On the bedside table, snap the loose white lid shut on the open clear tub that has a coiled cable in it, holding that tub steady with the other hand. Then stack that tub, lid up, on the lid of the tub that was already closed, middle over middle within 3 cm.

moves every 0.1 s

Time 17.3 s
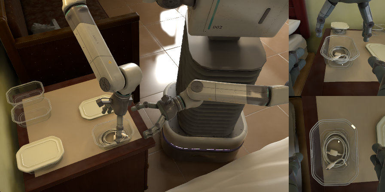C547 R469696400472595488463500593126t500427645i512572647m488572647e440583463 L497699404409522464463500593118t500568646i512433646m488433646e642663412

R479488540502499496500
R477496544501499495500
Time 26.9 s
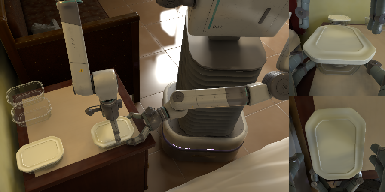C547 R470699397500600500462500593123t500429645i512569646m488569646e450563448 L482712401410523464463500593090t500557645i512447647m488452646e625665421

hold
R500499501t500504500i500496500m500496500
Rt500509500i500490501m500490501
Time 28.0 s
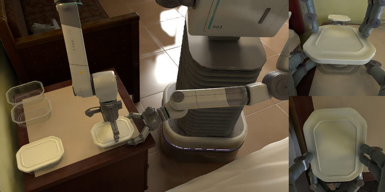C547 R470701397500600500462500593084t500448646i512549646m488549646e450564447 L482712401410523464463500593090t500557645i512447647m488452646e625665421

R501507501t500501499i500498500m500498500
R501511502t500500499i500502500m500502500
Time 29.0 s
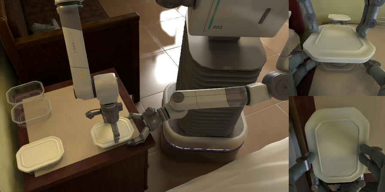C547 R470701396499600501462499592082t500451645i512550647m488550647e450565446 L482713401410523464463500593088t500556646i512447647m488453646e625665421

Rm500497501
Rt500498501i500499501m500500501
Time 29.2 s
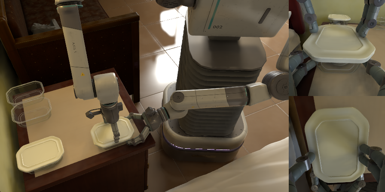C547 R470701396499600501462499592082t500450646i512550647m488549647e450565445 L482713401410523464463500593088t500556646i512447647m488453646e625665421

R501501502499500502500t500492500i500506500m500506500 L500498500t500498500i500501500m500502500
R501500502498500505500t500484500i500513500m500514500 Lt500501500i500499500m500500501
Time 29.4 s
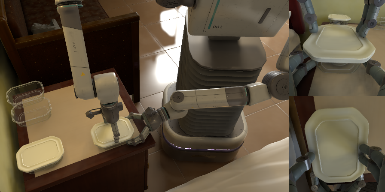C547 R470701396498600500462499592084t500449646i512550647m488550647e451564445 L482713401410523464463500593089t500556646i512447647m488453646e625665421

R501499503497500506500t500477498i500521499m500522499 Lm500499500
R501498504496500507500t500477497i500519499m500527497 Lt500502500i500498500m500498500
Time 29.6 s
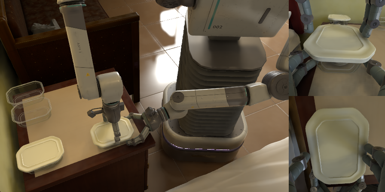C547 R470701396493600499462499592108t500436646i512561648m488561647e453562441 L482713401410523464463500593091t500557646i512446647m488452647e625665421

R501496503496500507500t500488499i500511499m500516498 Lt500502500i500497500m500497500
R502495502497500507500t500498500m500504499e515489482 Lt500503500i500496500m500496500
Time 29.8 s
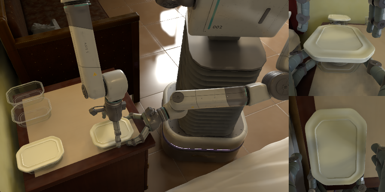C547 R470701396488599496462500592126t500423644i512572647m488576645e458558436 L482713401410523464463500593093t500558646i512445647m488451647e625665421

R501496502497500507500t500503501m500496501e512496484 L503498502t500507500i500491500m500487500
R501496502497500507500t500503501e510497487 L506498503t500512500i500486500m500482500
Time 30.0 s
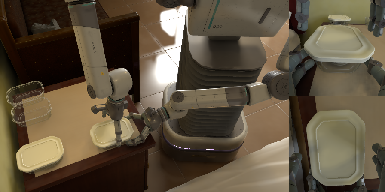C547 R470700397483598493462500592126t500426645i512572647m488574646e461556433 L482712401410523464463500593099t500561646i512442647m488447647e625664421

R501496502497500507500e507499490 L510498504t500512501i500485500m500480500
R501496502497499507500e505500492 L513496504t500510500m500486499
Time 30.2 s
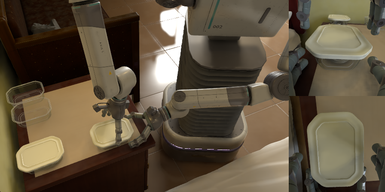C547 R470700397478597491462500592126t500426645i512572647m488573646e463555431 L484712401410523464463500593120t500570646i512431647m488433647e628665420

R501496503497499507500e501503495 L517491504i500495499
R501496502497500507500e498506497 L522486503
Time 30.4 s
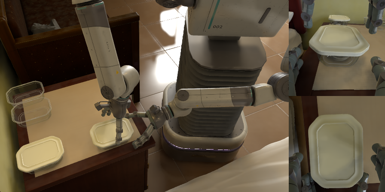C547 R470699397473596489461500592126t500427646i512572647m488573646e463555431 L488711402410523464463500593126t500574646i512427647m488427646e631665419

R501502501497500505500e491513500 L526480501m500499500
R501511500e483524503 L527477499
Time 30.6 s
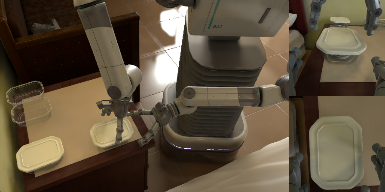C547 R470699397469594486461501592126t500427646i512572647m488573646e461557431 L493707403410523464463500593126t500575646i512426646m488426646e637664415

R501516501500500501500e484526501 L525477498
R500516501e491522495 L522478499
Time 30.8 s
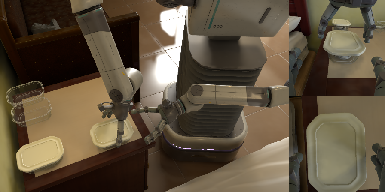C547 R470703397469594486461500592126t500427646i512572647m488573646e458563432 L499702402410523464463500593126t500575646i512426646m488426646e643662411

R500512501e496516494 L518482499
R501507501e499510494 L514485499
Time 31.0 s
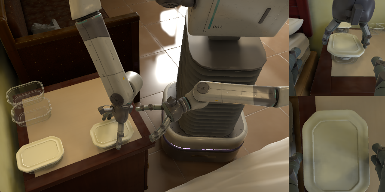C547 R470706397469594487461500592126t500427646i512572647m488573646e457566431 L503698402410523464463500593126t500575646i512426646m488426646e648660409

R501504501 L508493500
hold
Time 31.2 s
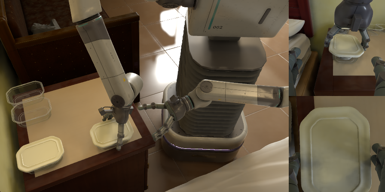C547 R470708397469594487461500592126t500427646i512572647m488573646e457567430 L505696401410523464463500593126t500575646i512426646m488426646e649660407

L501499501
hold
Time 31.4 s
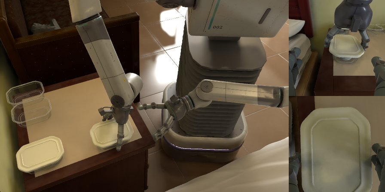C547 R470708397469594486461500592126t500427646i512572647m488573646e457567430 L505696401410523464463500593126t500575646i512426646m488426646e650660407

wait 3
L501499500
hold
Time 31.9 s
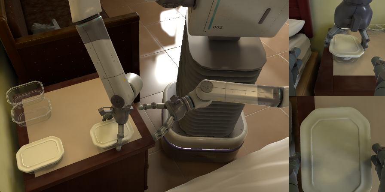C547 R470708397469594486461500592126t500427646i512572647m488573646e457567430 L505697401410523464463500593126t500575646i512426646m488426646e650660408

L501499500
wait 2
Rt500503500i500497500m500496500
Rt500505500i500495500m500494500
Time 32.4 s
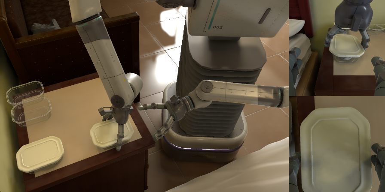C547 R470708397469594486461500592125t500428646i512571647m488570646e457567430 L505697401410523464463500593126t500575646i512426646m488426646e650660408

Ri500495500m500494500
Rt500504500i500496500m500495500
Rt500503500i500496500m500494500
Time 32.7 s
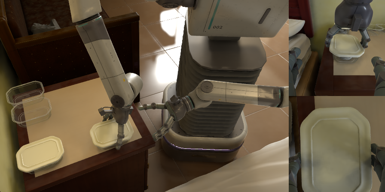C547 R470708397469594486461500592117t500432646i512567647m488566646e457567430 L505697401410523464463500593126t500575646i512426646m488426646e650660408

Rt500503500i500496500m500495500
Rt500503500i500496500m500495500
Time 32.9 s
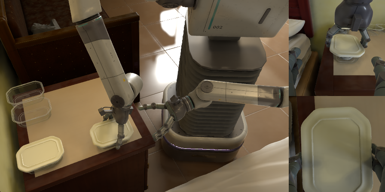C547 R470708397469594486461500592112t500434645i512563647m488561646e457567430 L505697401410523464463500593126t500575646i512426646m488426646e650660408

Rt500499500i500501500m500499500
Rt500503501i500498501m500497501
Rt500507502i500495501m500495501
Rt500510502i500492501m500493501
R501495502i500493501
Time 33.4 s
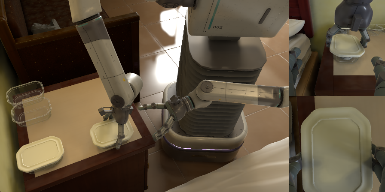C547 R470708397469594486461500592110t500435646i512563647m488560646e457567430 L505697401410523464463500593126t500575646i512426646m488426646e650660408

R501490502t500510502i500492501m500492501
R500483501
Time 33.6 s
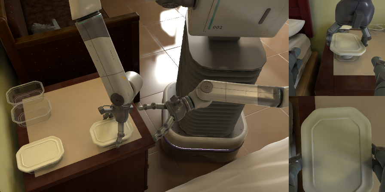C547 R470705397469594486461500592109t500435646i512563647m488560646e457566431 L505697401410523464463500593126t500575646i512426646m488426646e650660408

R501479501
R501479501
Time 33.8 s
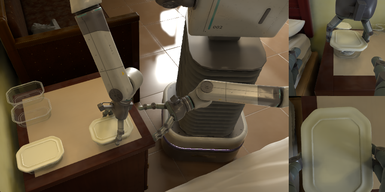C547 R470701397469594486461500592109t500435646i512563647m488560646e457562433 L505697401410523464463500593126t500575646i512426646m488426646e650660408

R501482500e505486504
R501490500e504493499
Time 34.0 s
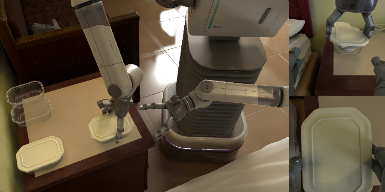C547 R470698397469594486461500592109t500435646i512563647m488560646e458558435 L505696401410523464463500593126t500575646i512426646m488426646e650660408

hold
hold
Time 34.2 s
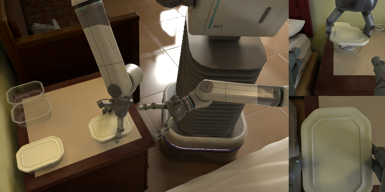C547 R470698397469594486461500592109t500435646i512563647m488560646e459558435 L505697401410523464463500593126t500575646i512426646m488426646e650659408

hold
hold
hold
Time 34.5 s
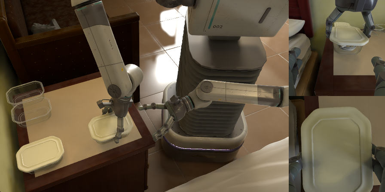C547 R470698397469594487461500592109t500435646i512563647m488560646e459558435 L505697401410523464463500593126t500575646i512426646m488426646e650659408

R500490501e495500509
R498482500e491497520
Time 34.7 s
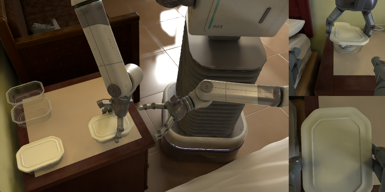C547 R470697397469594487461500592109t500435646i512563647m488560646e458558437 L505697401410523464463500593126t500575646i512426646m488426646e650659408

R487478496
R473479491
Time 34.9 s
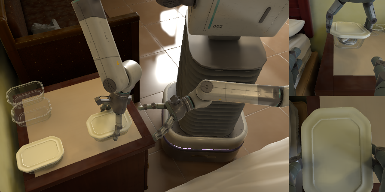C547 R467692396469594486461500592109t500435646i512563647m488560646e457555442 L505697401410523464463500593126t500575646i512426646m488426646e650659408

R462486486500499500500
R457494484
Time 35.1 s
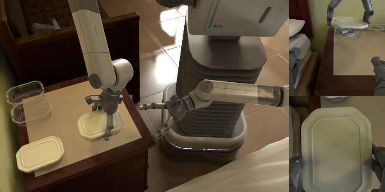C547 R459689393469594486460500592109t500435646i512563647m488560646e457553445 L505697401410523464463500593126t500575646i512426646m488426646e650659408

R453498483499499500500
R454498483
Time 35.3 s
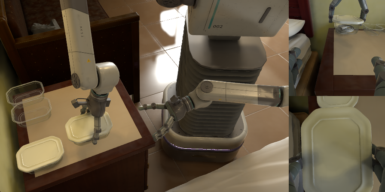C547 R449689389469594486460501592109t500435646i512563647m488560646e454555448 L505697401410523464463500593126t500575646i512426646m488426646e650659408

R453497483499499500500
R454497483
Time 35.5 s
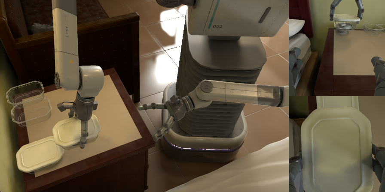C547 R439689385470594485459501591109t500435646i512563647m488560646e452558451 L505697401410523464463500593126t500575646i512426646m488426646e650659408

R453498482500498501500
R454498483
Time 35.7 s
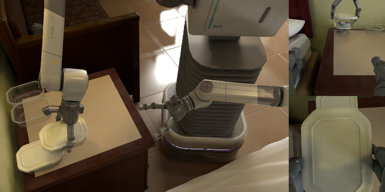C547 R428689381470594485458501591109t500435646i512563647m488560646e448563453 L505697401410523464463500593126t500575646i512426646m488426646e650659408

R455498483499499500500
R456500484499499500500
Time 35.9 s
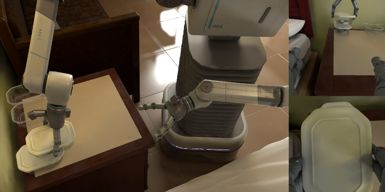C547 R418689377470594485458501591109t500435646i512563647m488560646e445569455 L505697401410523464463500593126t500575646i512426646m488426646e650659408

R468506489
R480512493
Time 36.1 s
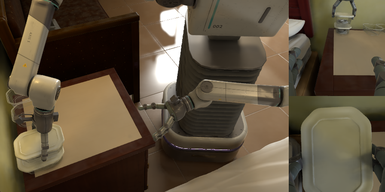C547 R410691374470594485457501590109t500435646i512563647m488560646e443576455 L505697401410523464463500593126t500575646i512426646m488426646e650659408

R491511497
R498508501
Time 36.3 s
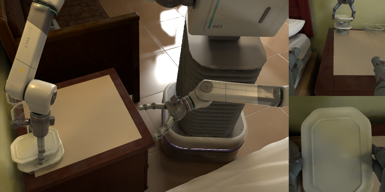C547 R407694373470594485457501590109t500435646i512563647m488560646e443579453 L505697401410523464463500593126t500575646i512426646m488426646e650659408

R501502501
hold
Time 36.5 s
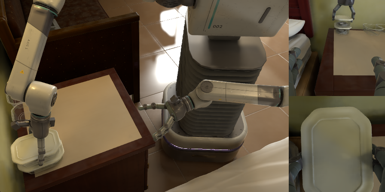C547 R407695373470594484457502590109t500435646i512563647m488560646e443580453 L505696401410523464463500593126t500575646i512426646m488426646e650659408

hold
hold
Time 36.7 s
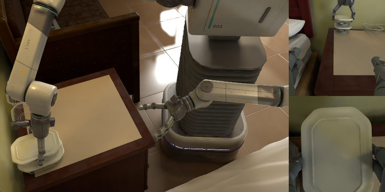C547 R407695373470594484457502590109t500435646i512563647m488560646e443580453 L505697401410523464463500593126t500575646i512426646m488426646e650659408

Rt500507501i500494501m500495501
R501497502t500502500i500498500m500498500
Rt500499500i500501500m500501500
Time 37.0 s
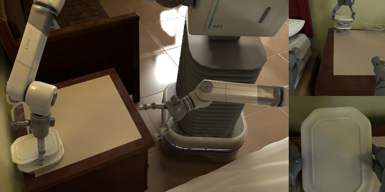C547 R407695373470594484457501590111t500434645i512563646m488560646e443580453 L505697401410523464463500593126t500575646i512426646m488426646e650659408

R502496501t500499500i500501500m500501500
R502491501t500498500i500502500m500502500
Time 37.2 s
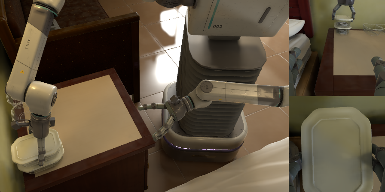C547 R407695373470594484457501590113t500433645i512564646m488562646e443579453 L505697401410523464463500593126t500575646i512426646m488426646e650659408

R502485502i500502500m500502500
R504474504t500495500i500505500m500507500e502487507
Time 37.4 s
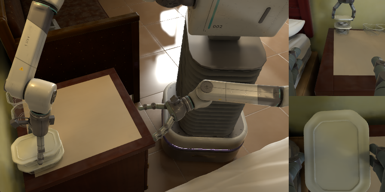C547 R407691373470594484457502590116t500431645i512566646m488563646e443578454 L505697401410523464463500593126t500575646i512426646m488426646e650659408

R507465507t500493500i500509500m500514500e504479510
R515462514m500512500e507471513
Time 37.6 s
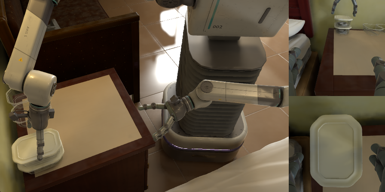C547 R409684374470594484457502590126t500426645i512572646m488573646e444573457 L505697401410523464463500593126t500575646i512426646m488426646e650659408

R521466520m500505500e509468515
R519474519e509475512
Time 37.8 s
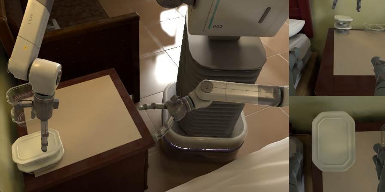C547 R414677379470594483457502590126t500425645i512574646m488575646e446565461 L505696401410523464463500593126t500575646i512426646m488426646e650659408

R514483513e506485507
R508493507e502495502
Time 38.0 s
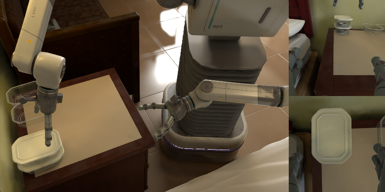C547 R416674381470594484457502590126t500424645i512574646m488574646e448560463 L505697401410523464463500593126t500575646i512426646m488426646e650660408

R502496502e500501499
hold
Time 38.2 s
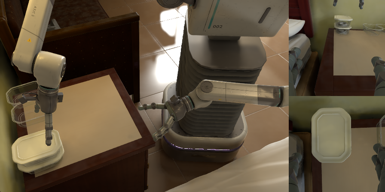C547 R416675381470594484457502590126t500424645i512574646m488574646e448560463 L505697401410523464463500593126t500575646i512426646m488426646e650659408

hold
hold
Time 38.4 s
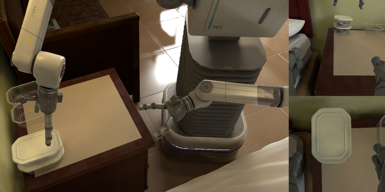C547 R416674381470594484457502590126t500424645i512574646m488574646e448560463 L505697401410523464463500593126t500575646i512426646m488426646e650660408

hold
R502497501
hold
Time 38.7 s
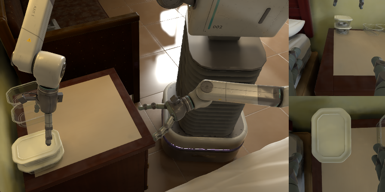C547 R416674381470594484457502590126t500424645i512574646m488574646e448559463 L505697401410523464463500593126t500575646i512426646m488426646e650660408

hold
hold
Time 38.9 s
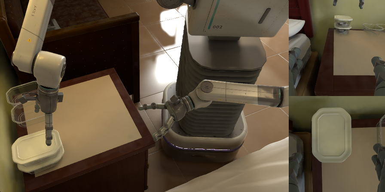C547 R417674381470594484457502590126t500424645i512574646m488574646e448559463 L505697401410523464463500593126t500575646i512426646m488426646e650660408

hold
hold
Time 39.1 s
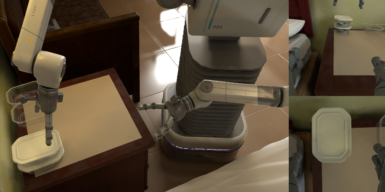C547 R417674381470594484457502590126t500424645i512574646m488574646e448559463 L505697401410523464463500593126t500575646i512426646m488426646e650660408

hold
hold
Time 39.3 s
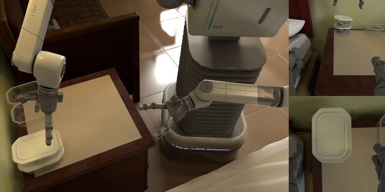C547 R417674381470594484457502590126t500424645i512574646m488574646e448559463 L505697401410523464463500593126t500575646i512426646m488426646e650660408

hold
hold
